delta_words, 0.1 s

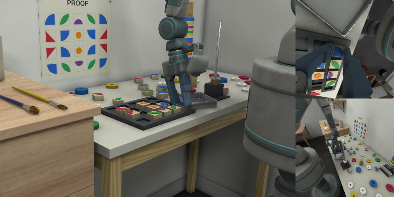R 139 311 1045, 21 96 -21, 67 -29 -68, 32. Base. Camera 348, 1 28 96, 100 -4 0

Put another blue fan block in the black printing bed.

R right 0 open 15 B500500500
